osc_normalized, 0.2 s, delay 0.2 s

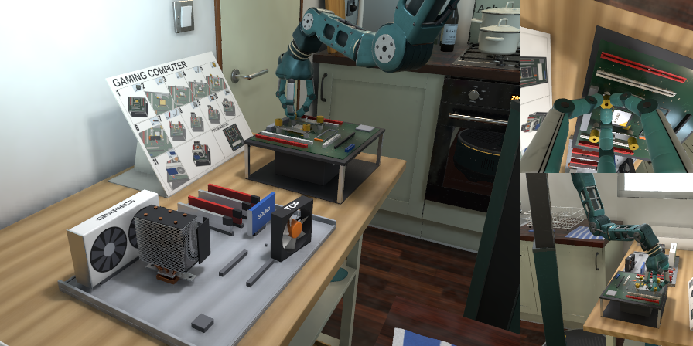R 338 -412 140, 0 1 -100, -70 72 0, 11, tips 0 -14 152, 13 7 152, -11 6 152. Base. Camera 431 759 488, 0 -91 -41, -100 0 0

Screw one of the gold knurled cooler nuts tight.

[0.000, 0.000, 0.000, 0.006, -0.001, 0.069, 0.82, 0.000, -0.026, 0.013, 0.026, 0.019, 0.013, -0.025, 0.019, 0.013, 0.000, 0.000, 0.000]
